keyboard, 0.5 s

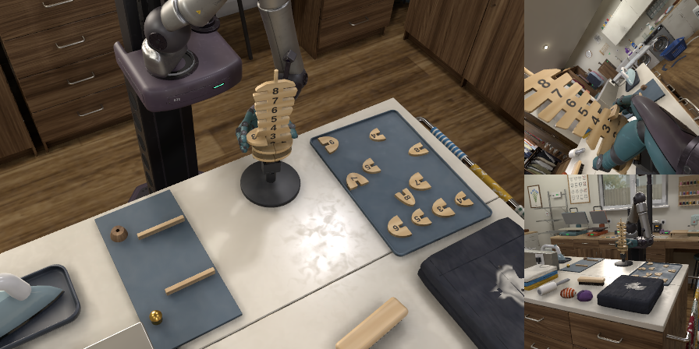R 32 903 899, 25 3 -97, -97 -4 -25, 96, tips 16 -8 123, 21 109 122, 4 104 124, -12 107 122, -28 105 102. Base. Camera 1950, 1 75 66, 100 -1 0

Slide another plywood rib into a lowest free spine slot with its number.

> d2 r1 w1 thumb -1 8 3 index 0 -4 2 middle 0 -1 0 ring 0 -6 1 little 0 -5 2
